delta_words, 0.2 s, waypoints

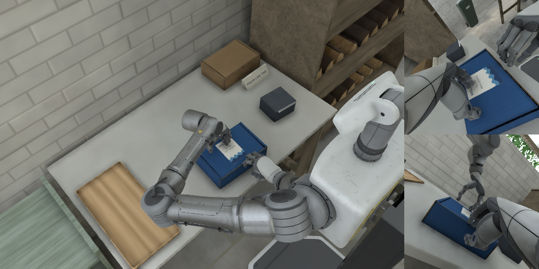R 133 1289 770, -35 83 45, -50 -56 65, 27, tips 15 30 133, 24 74 135, 7 73 135, -11 75 131. L 10 1265 866, -5 99 -9, -76 -10 -64, 59, tips 12 -13 134, 24 -89 136, 7 -88 135, -12 -89 132. Base. Camera 2173, -4 81 59, 100 4 0

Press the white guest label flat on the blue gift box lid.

R right 7 down 15 near 8 tipnear 1 cw 1 tipright 1 open 5t499497501i500501501m500502500r500500500 L right 7 down 3 near 6 tipnear 1 cw 2 close 1t500500500i500500500m500500500r500500500 B500500500
